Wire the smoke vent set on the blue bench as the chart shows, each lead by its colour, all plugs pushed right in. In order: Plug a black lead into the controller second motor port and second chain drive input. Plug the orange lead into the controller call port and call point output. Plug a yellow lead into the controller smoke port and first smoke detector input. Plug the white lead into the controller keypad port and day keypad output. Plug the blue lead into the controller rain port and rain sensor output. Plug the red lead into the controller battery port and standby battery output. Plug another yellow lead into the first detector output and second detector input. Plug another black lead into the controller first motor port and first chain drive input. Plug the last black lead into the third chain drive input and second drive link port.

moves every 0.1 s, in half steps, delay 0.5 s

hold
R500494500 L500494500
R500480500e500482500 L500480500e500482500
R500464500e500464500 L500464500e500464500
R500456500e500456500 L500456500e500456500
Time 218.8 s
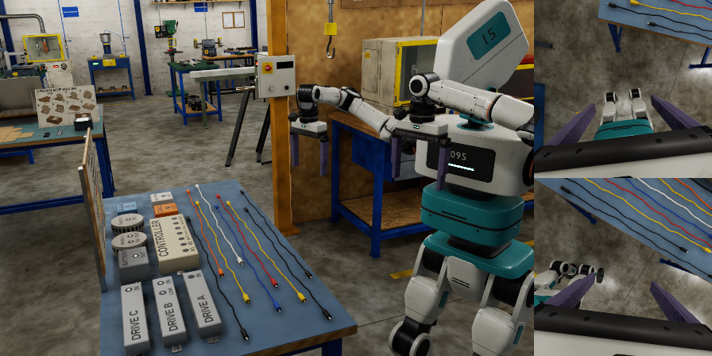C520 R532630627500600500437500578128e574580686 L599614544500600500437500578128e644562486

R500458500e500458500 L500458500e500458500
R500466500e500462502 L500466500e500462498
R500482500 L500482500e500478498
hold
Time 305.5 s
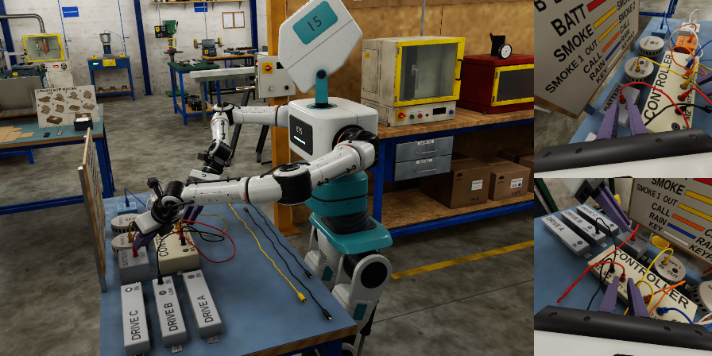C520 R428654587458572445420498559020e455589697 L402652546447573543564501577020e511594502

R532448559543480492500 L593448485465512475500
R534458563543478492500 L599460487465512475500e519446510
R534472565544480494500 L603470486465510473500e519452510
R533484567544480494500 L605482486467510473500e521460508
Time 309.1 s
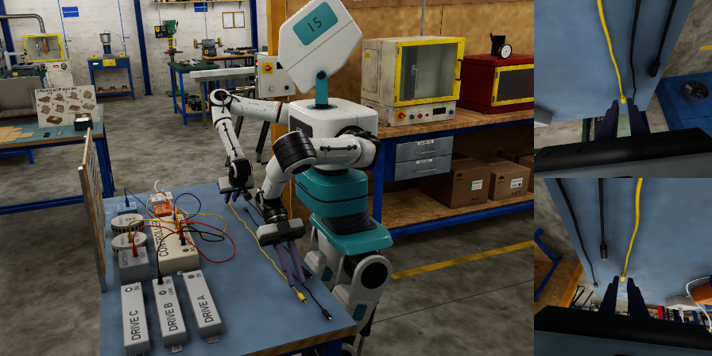C520 R456674671476571567406501465020e453577679 L514674513525571434594499535020e512576503

hold
R500504502500500500480 L502504500500500500480
hold
hold
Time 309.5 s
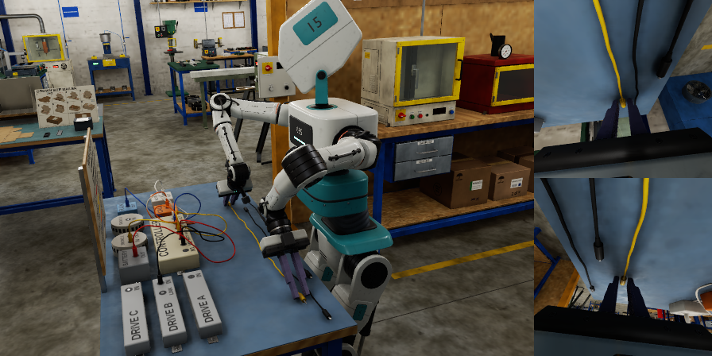C520 R454678676475571566406500465019e453582685 L515678508525571434594500535020e517583497

hold
hold
hold
hold
hold
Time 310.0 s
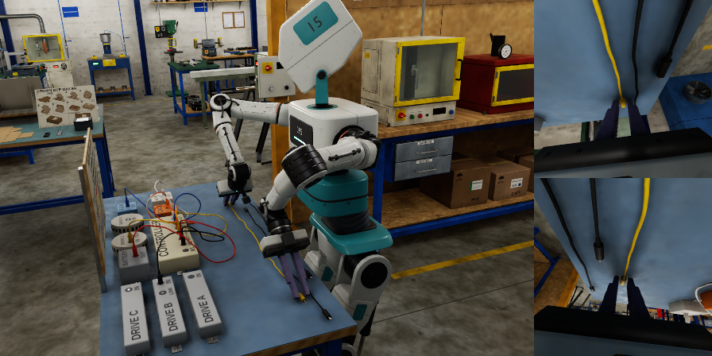C520 R454678676475571566406500465020e453583686 L515678508525571434594500535012e517583498

R498492500 L496492500
R496478498 L492478503
R489452495 L487452509502498502500
R485432493496502500500 L477432514502496504500
R477420488488506501500 L464420522507494507500
R468418485482508500500 L451418531511490515500
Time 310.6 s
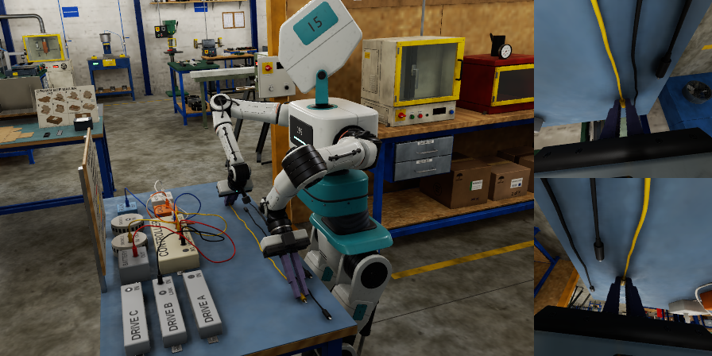C520 R454678676475571566407500465012e453583686 L515678508525571434594500535012e517583498

R462422484476510500500 L441422538514486521500
R458430480470512503500e540464566 L436428540518482524500e522456504
R452436476468514501500e538474557 L428436545519482526500
R449442475468512501500e530486545 L420442548519482526500
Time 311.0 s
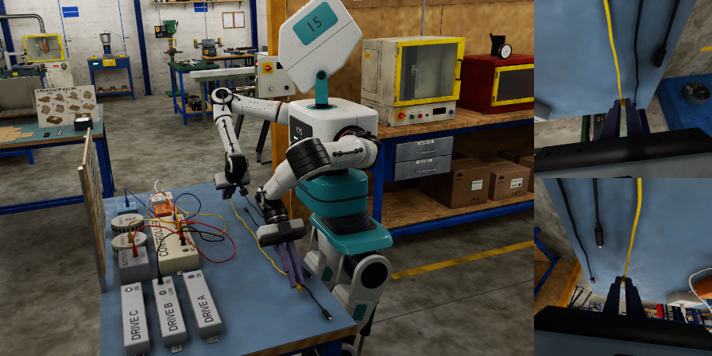C520 R452669675475572565406500465012e455576690 L512669510524572435593501536012e520577497

R447450473470512503500 L416450550519482526500
R445454471470512503500 L415454552519484526500
R443460469470512501500 L411460555519484526500
R443464469470512503500 L409464555518484524500
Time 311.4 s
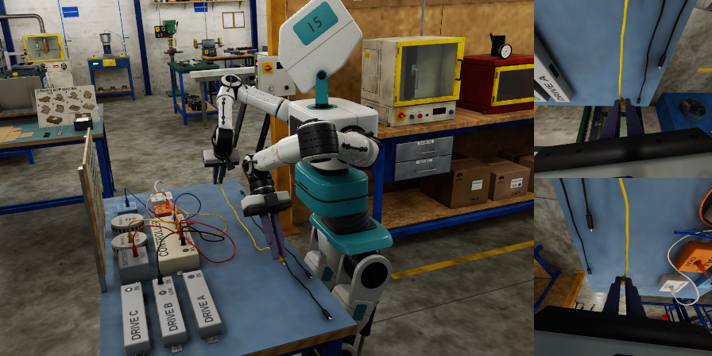C520 R444652671479583552404493473012e463566705 L500651518519582446588510546012e525567497

R441472469470512503500 L407470555518486524500e472488527
R441476467472510503500 L407474557519486526500e473490529
R440478465472510503500 L405478559517484527500e469496529
R440482465472512503500 L405484557516484525500e467502531
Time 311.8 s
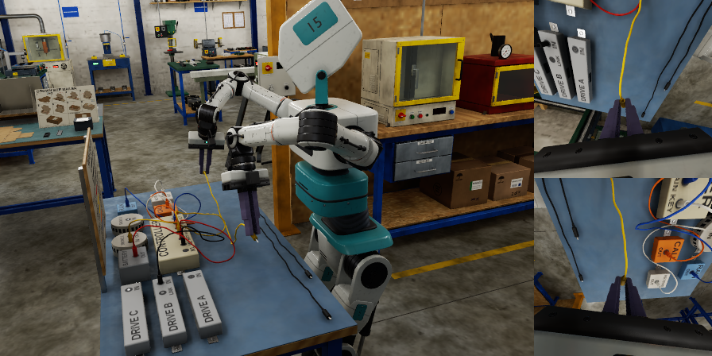C520 R432640665483593533402487485012e469564713 L482640529508592461578518560012e524562500

R438486466470512503500 L403488557518486524500e467504531
R439490468470510503500 L403492559519486526500
R440494465470510503500 L403494559519484526500
R440500465470512503500e489514491 L403498557517484527500
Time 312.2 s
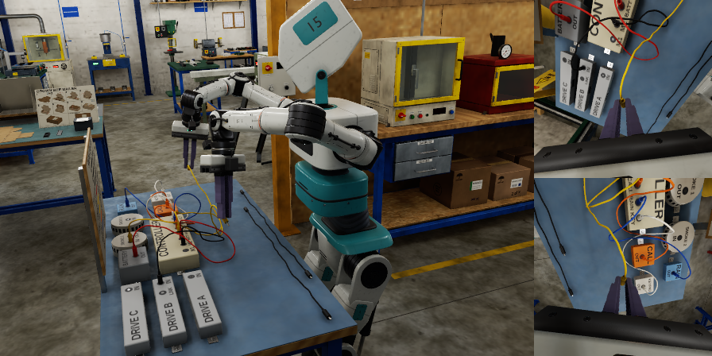C520 R419633658484598513401484497012e469565714 L461632542495597475566522571012e518559506

R438504466470512503500 L401504558517484527500
R438506466470512501500 L401508558519484528500e465518537
R440512465468514501500 L403516557519484528500e467522537
R442518465468514503500 L405520557519484528500e468528539
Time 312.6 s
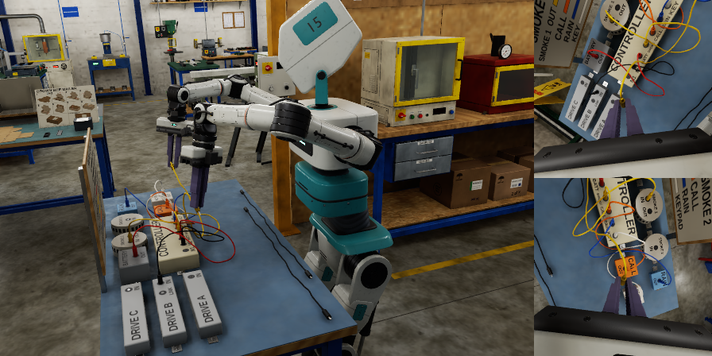C520 R406629651483598493402484509012e467568712 L440629556480597486553523582012e509560514

R442526465466514503500 L405526557521482530500e469534537
R444530465466512503500 L407532555521482530500e471540537
R446540465464514503500 L411542553521482532500e472544539
R449548469464514503500 L416552548521482530500e474550541
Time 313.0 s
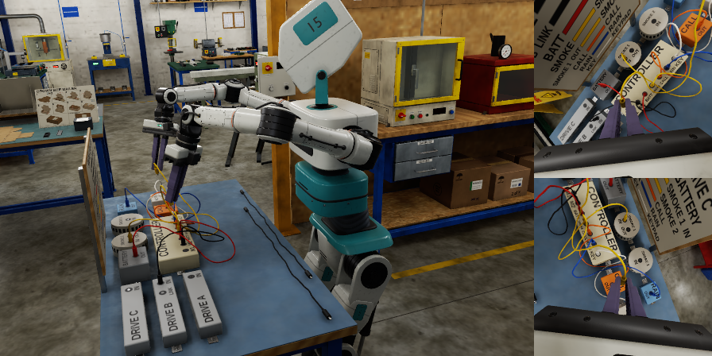C520 R392630643481594472403487522012e463572709 L419629569463593496538519591012e501564523

R455556474472512503500 L430558543516486525500e474554545
R464562479480508502500 L443564536512490519500e478556544
R474564484490504501500 L458566524507494511500e484552542
R483560490 L473562515
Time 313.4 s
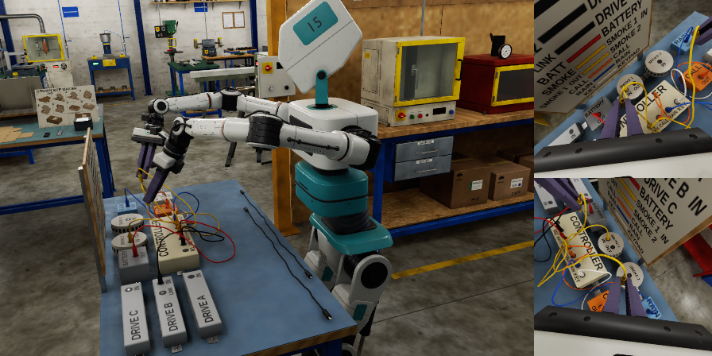C520 R380635636476584452406492534012e460580707 L398635582445584503522511597012e494571533

R491550495 L485552507
R498540498 L492544503
R498528500 L498530502
R500516498 L500518500
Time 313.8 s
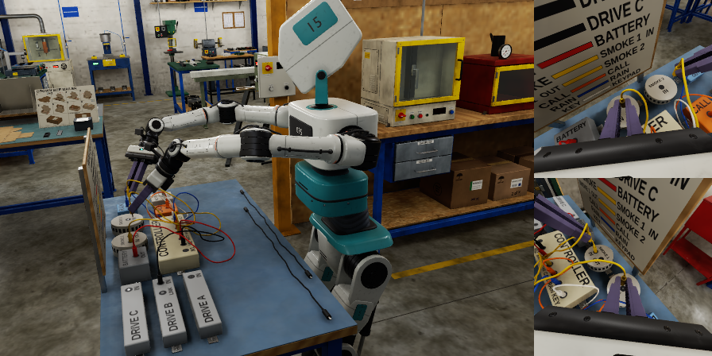C520 R370647630470572438410499543012e457593704 L382647591431572506509501600012e488583543

R500506500
R500502500
hold
hold
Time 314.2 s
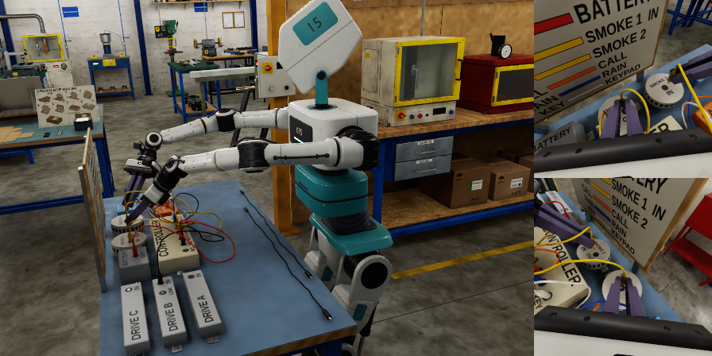C520 R367659629470571437410500543012e456599700 L378658594430571506509500600012e486592549

R500506500 L500508500
R500512500 L502514502
R500514500 L502516502
R500512500 L500512500
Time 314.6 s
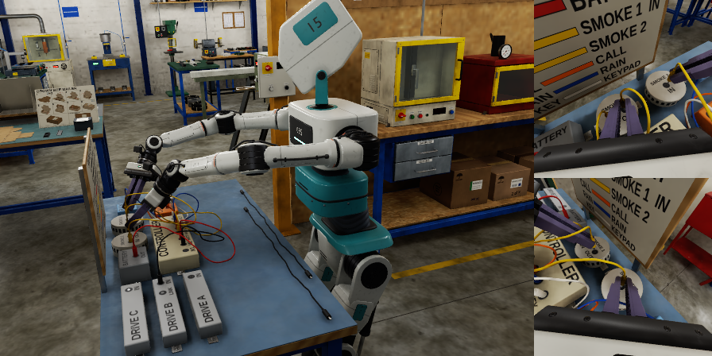C520 R367661629469571437410500543012e456601700 L378661594429571506509500600012e486593550

R500512500 L500512500
R500514500 L502512500
R502514502 L502514500
R502516502 L502516500
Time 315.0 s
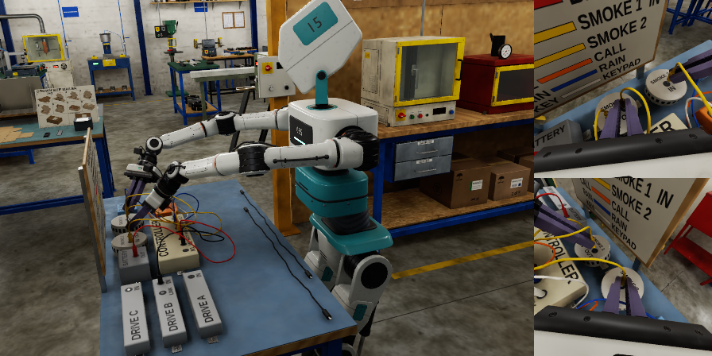C520 R367663628469571437410500543012e456601699 L378663594429571506509500600012e486594550

L502516500
hold
hold
hold
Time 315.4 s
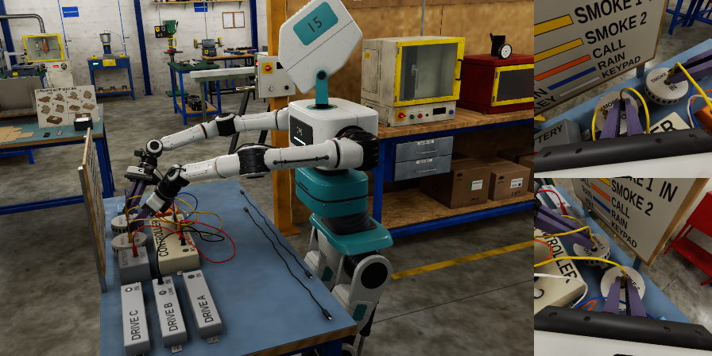C520 R367665628469571437410499544012e456603699 L378664594429570506509500600012e486596550

R502518502 L504518500
R502528504 L504530500
R502536504 L504536500
R502540504 L504540500
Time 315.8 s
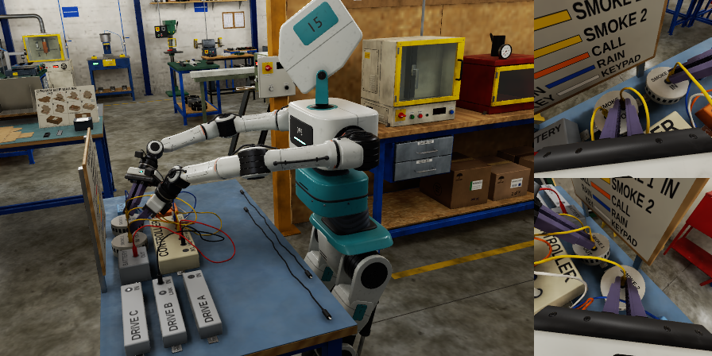C520 R367666628469571437410499544012e456604699 L378665594429570506509500600012e486597550

hold
R502528502 L502530500
R502518500e497492494 L502518500
R502506500e496486496 L500508500
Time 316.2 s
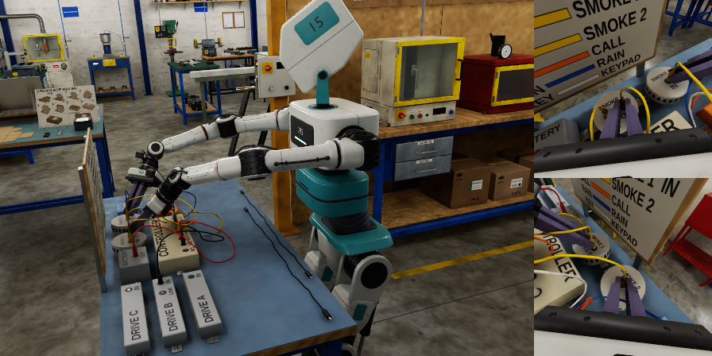C520 R367666628468570436410499544012e456605699 L378666594427569506509500600012e486597550

R502504500e498492498 L500504500
R502504500502500498500e496496496
L502504500
hold
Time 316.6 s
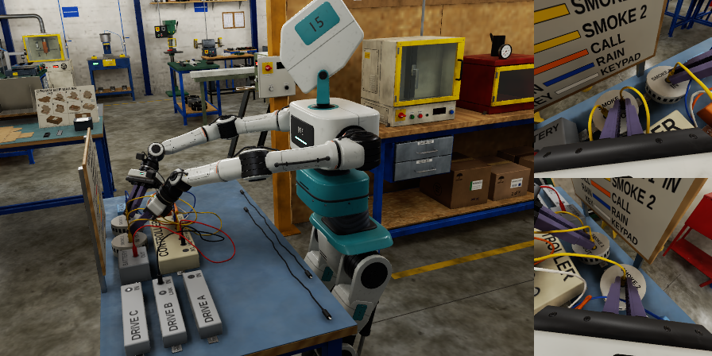C520 R367667628468569436410499544012e456606699 L378667594427568506509500600012e486598551

hold
R502504500502500498510 L502504500500500498510
R502504500502500498508 L502504500500500498508
hold
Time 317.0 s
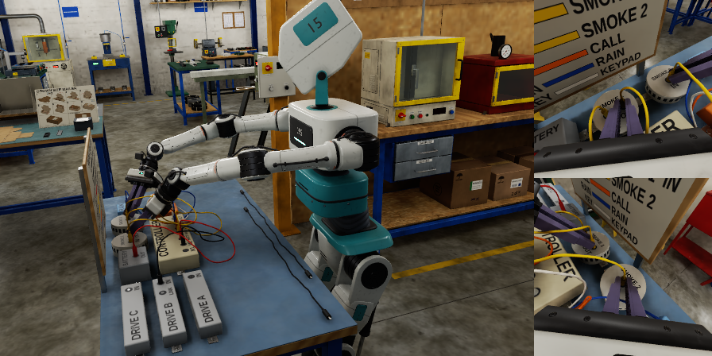C520 R367667628469571437410499544012e456604699 L378667594429570506509500600012e486598551

hold
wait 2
R500496502 L500498500
R503490508 L506490499e501480494
R507480513 L518480498e500468480
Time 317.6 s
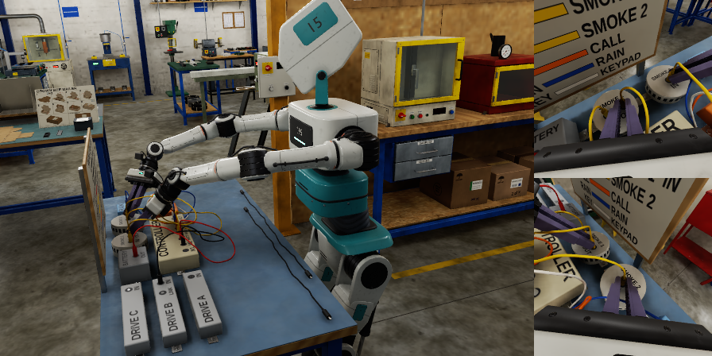C520 R367667628469571437410500544015e456604699 L378667594429570506509500600018e486598551

R516460523 L531460493
R525444528502498500500 L545444488498502496500
R533430531512494499500 L557430483493506489500
R543426526522490498500 L564426478488510481500
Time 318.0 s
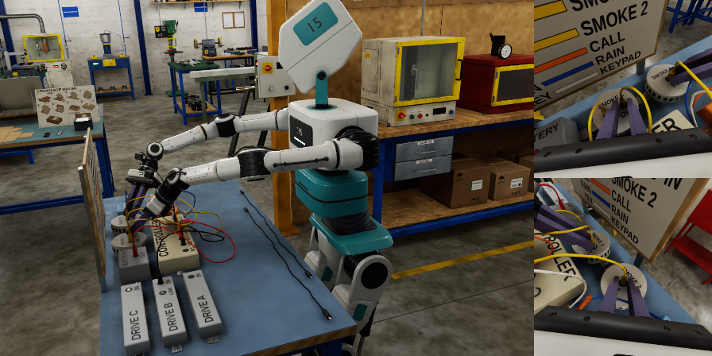C520 R367667628469571437410500544020e456603698 L378667594429571506509500600020e486598551

R548426522530488497500 L567426469483514473500
R552430519536486497500e508428501 L573428467481516468500e524436476
R558434515538486496500 L579434464481518466500e524442480
R563440512536486497500 L583440460481518468500e526450477
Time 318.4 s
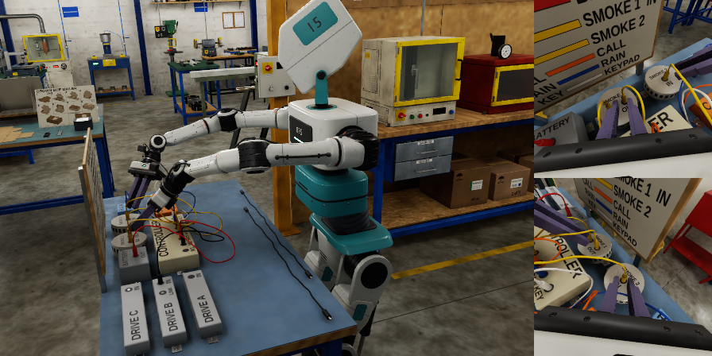C520 R370659633469572437410500544020e458598706 L385659593430571506509501600020e488588543

R567448508534486497500 L584446452481516470500
R569454505534486497500 L588452449481516470500
R573460503534488497500 L591460447483516469500
R577466503532488497500 L593466445483516469500
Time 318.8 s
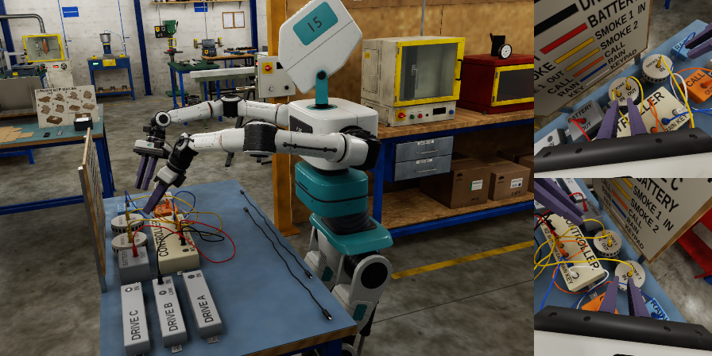C520 R381643638475584451407492535020e461584711 L399643586444583503519510598020e492574535

R579474503532488497500e509456485 L595474443483514471500e531470471
R578482501530488497500e508458479 L597480441483514473500e535472469
R580488498530490495500e506464477 L597488439483514473500e535482465
R580494498528490495500e504470476 L597494439485512473500e533490465
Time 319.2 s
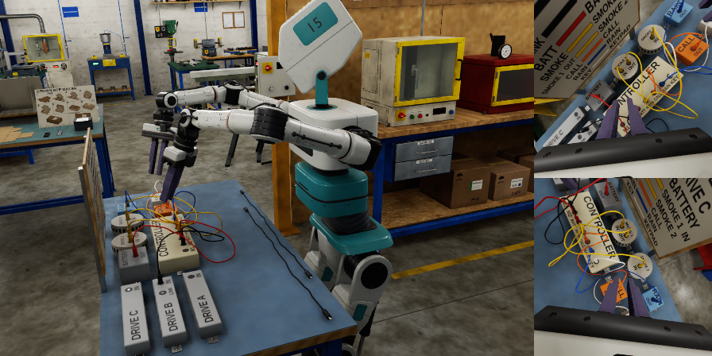C520 R395631640480594472404486523020e463572710 L418631576463593496534518592020e498564528

R578500499528490497500 L597498439485512473500e535492465
R580506498528490497500 L597504439485512473500e535496465
R578510499526490496500 L594510437486512475500e535498465
R576516499526490496500 L594516437486512475500e535504465
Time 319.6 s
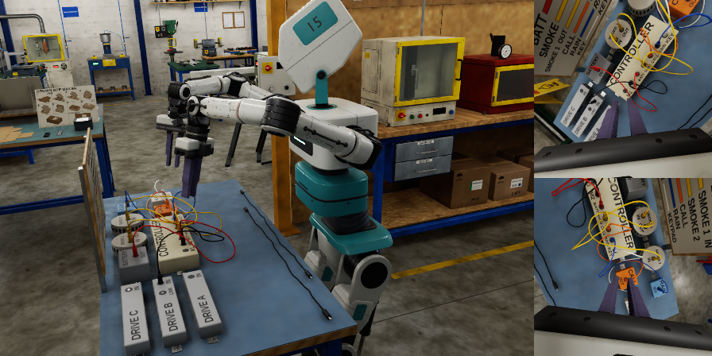C520 R412625641483598493402483511020e466563707 L438625563481597487548521585020e506558521

R576522497526490498500 L593522439486512475500e535508465
R576526497526490498500 L591526439486512475500e535512465
R572530499524492498500 L589530439486512475500e533514467
R570536499524492496500 L587536439486512477500e531518469
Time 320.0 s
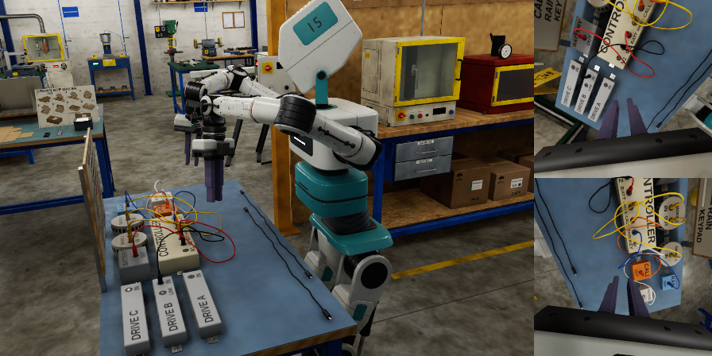C520 R430625640484598513401484500020e466557702 L459625550497597477560520578020e514556512

R568542500526490496500 L585540440486512477500e529524469
R566546500526490498500 L583544442486512475500e525526471
R562550502526492498500 L579550444486512475500e518528478
R558554502526492498500 L573554447486512477500e512530481
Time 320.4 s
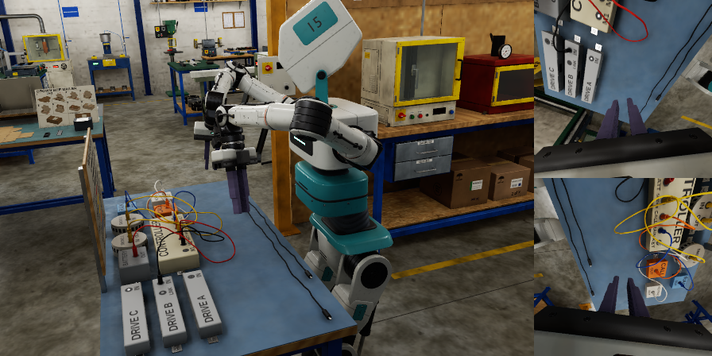C520 R447629639484594531402486490020e466553692 L479629536511594466570517570020e522558503

R555562503526490498500 L569562449486512477500e504534484
R549566505524490498500 L564566452486512477500
R537568509518492496500 L554568457488510481500
R527566509514496497500 L543566466491508487500
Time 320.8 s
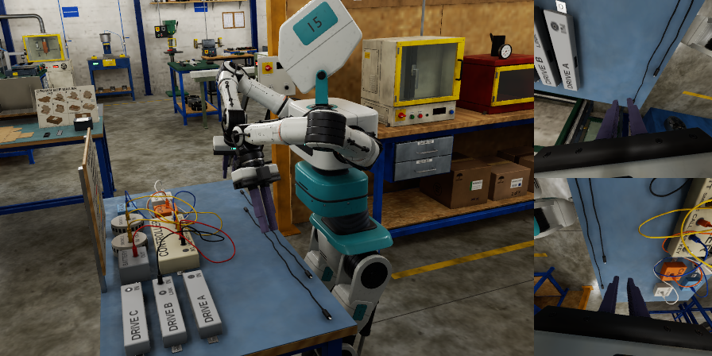C520 R462638639482586547402491480020e464552676 L498638522522587455578512561020e529563496

R517558508508498499500 L528558475495504492500
R509548507504498500500 L516548482498502496500
R503534506 L509532489
R500522504 L504520496
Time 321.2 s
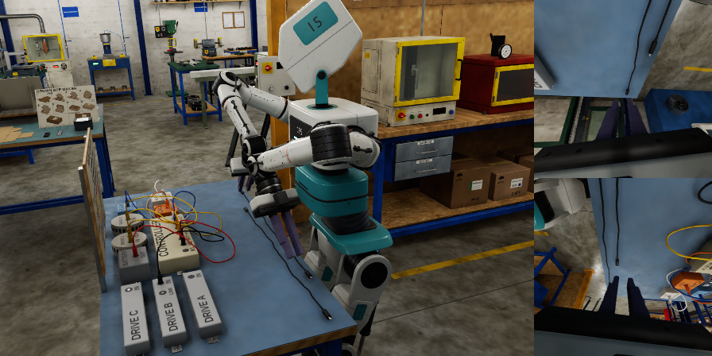C520 R474651640479575563404497472020e462559655 L513652511532576443585504552020e531570492

hold
R500502500
L500500500
hold
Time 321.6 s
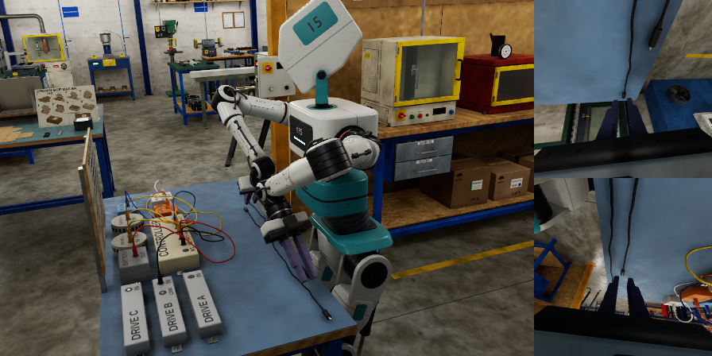C520 R478664642478570568405500469020e461570646 L520665504535571438587500549020e530578490

R500502502 L502502498
R495508515500498500500 L507508489
R491516529 L516516476500502500500
R484526548500494500500e490502523 L526526459500504500500
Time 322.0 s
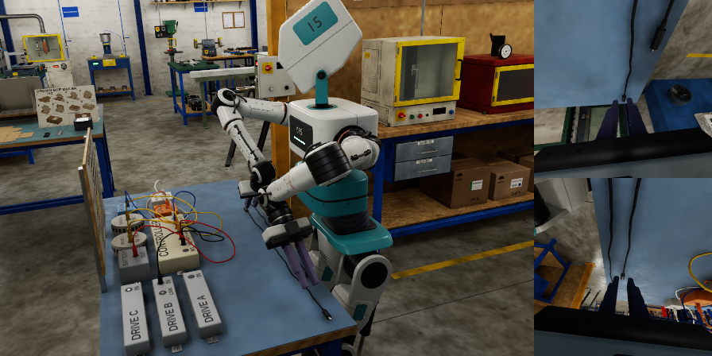C520 R478667642478570568405500469020e461572645 L521667504535571438587500549020e530580490

R480532562498492498500e487502533 L533532447500504500500e570528473
R481534556498494500500e485510534 L529534451e570540473
R486534540500498500500e483528530 L523534464e553538483
R490528523e484534524 L512526477e529528491
R493518513e490526517 L505516489e514518495
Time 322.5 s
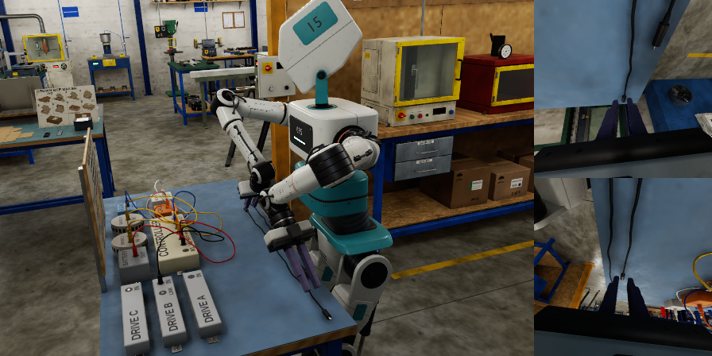C520 R477669646478570567405500469020e460572647 L523669501534571438588500548020e532581489

R498508504e495514509 L504508496
hold
hold
R500506502500500500480 L502504498500500500480
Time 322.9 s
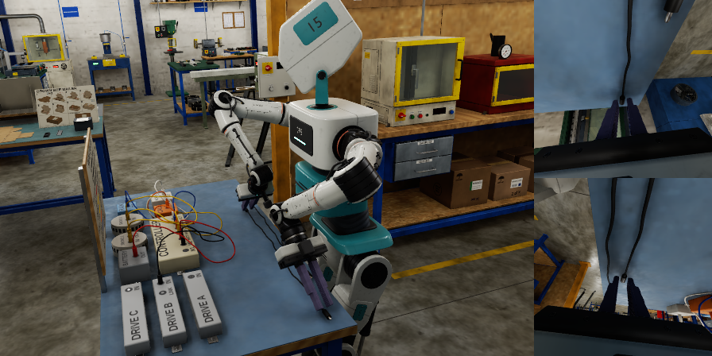C520 R473676657475571566406500465020e456575654 L529677491533571438588500547020e546588483

hold
hold
hold
hold
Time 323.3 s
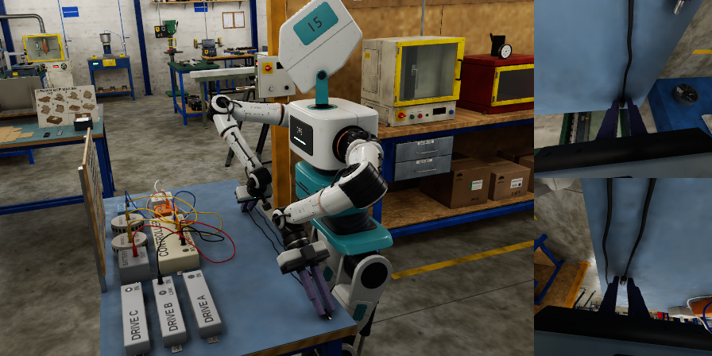C520 R473678659475571566406500465020e455579656 L529678490533571438588500547020e547590483

hold
hold
hold
R498494500 L498498500
R496480498 L496488500e510502497
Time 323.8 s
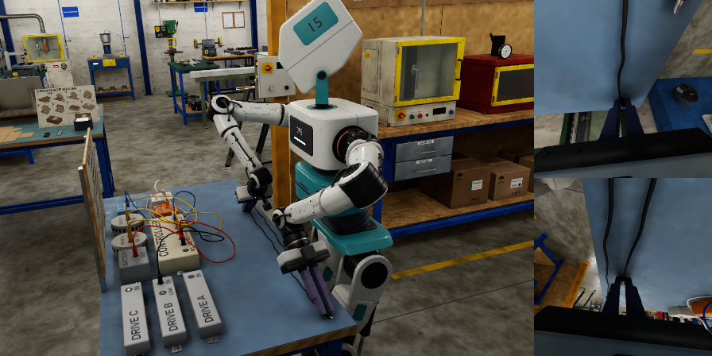C520 R473678659475571566407500465012e455579656 L529678490533571437589500547012e548590483

R495454490498502500500 L492470503502500500500e520502496
R494432482496502500500 L486456505504500502500e524492496
R490418475488506501500 L475446508509500507500
R485414465480510502500 L465440513515498511500
R482416456472514505500 L458440518524496516500
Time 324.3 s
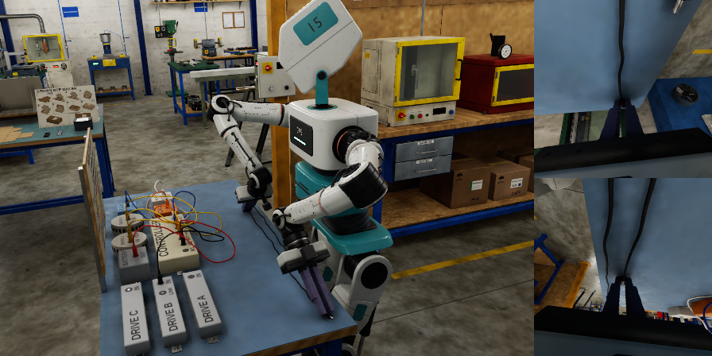C520 R473678659475571566406500465012e455578656 L529678490533571437588500547012e548590483

R477420448466518505500 L450442519528496519500
R474426436462520506500 L442444522530496519500
R471432428462520506500e521466548 L434446524530496521500
R467440423462520506500e517474535 L426450527532496521500
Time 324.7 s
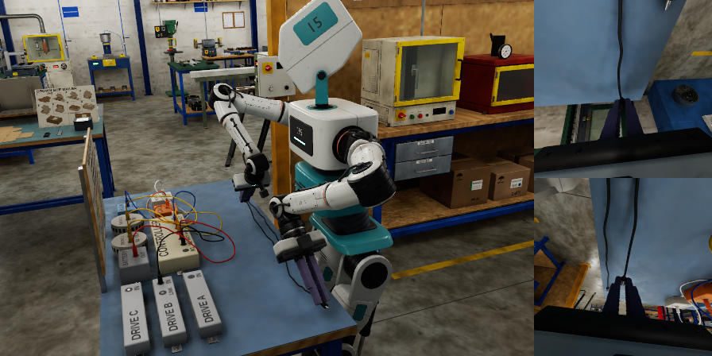C520 R471664655476574563406498467012e457567663 L526669491531574440588500547012e553589482

R464446415460520506500e513484527 L423452531532496523500
R463454411458520506500e508492517 L417456534532496523500
R461462407458518506500e503498510 L413460534532496523500
R459470403456520506500e498504502 L411466537534496523500
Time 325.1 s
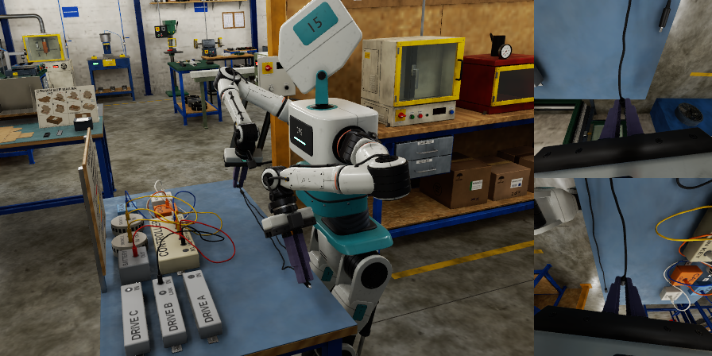C520 R466646643480587545403488481012e462556679 L515656495522588458587502550012e562586482

R458476400456520506500e494508497 L409472537535496525500
R458486398456520506500e491512491 L407478537535496525500
R458496398456520506500e489516489 L407486539535496525500
R458504401457520508500 L409494539535496525500
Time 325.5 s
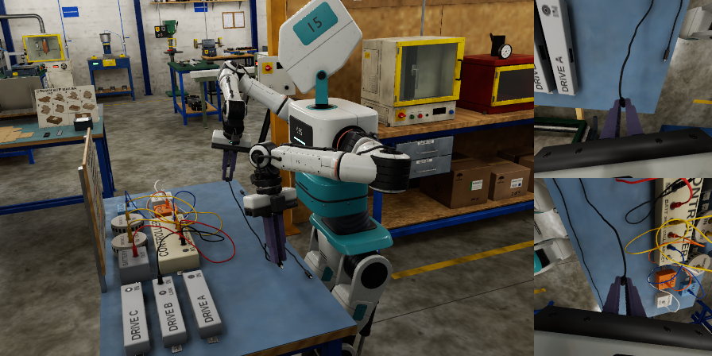C520 R458634625481596521402481501012e465552684 L498645502507598482585503553012e561582482

R461514403457520508500 L413502536535496525500
R463524407454520506500 L417512536535494527500
R464534413454522506500 L421522534535494525500
R466544421456522506500 L427532531535496525500
